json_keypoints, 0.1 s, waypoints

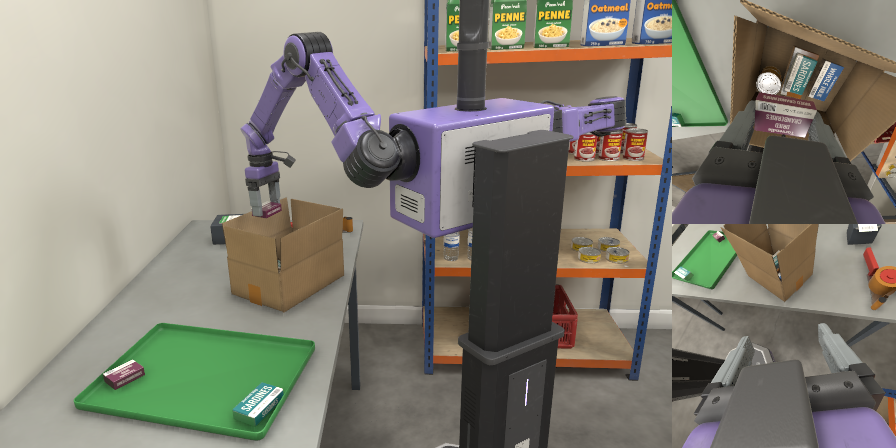R 424 -188 299, 21 76 -61, 96 -27 0, 94. L 519 319 265, -5 -1 -100, 52 -85 -1, 74. Base. Camera -938 866 777, 83 -44 -35, -48 -88 -4
{"right": {"points": [398.8, -279.0, 373.2, 369.4, -172.8, 299.2, 479.0, -203.0, 299.7]}, "left": {"points": [525.3, 320.7, 384.8, 543.6, 279.1, 264.3, 495.1, 359.1, 265.7]}, "base": [0.0, 0.0, 0.000]}

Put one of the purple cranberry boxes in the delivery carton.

{"right": {"points": [398.6, -278.9, 372.1, 369.2, -172.2, 298.8, 478.5, -203.0, 298.2]}, "left": {"points": [546.3, 300.3, 345.4, 558.0, 256.0, 225.6, 519.7, 338.1, 225.8]}, "base": [-0.1, 0.0, 0.000]}
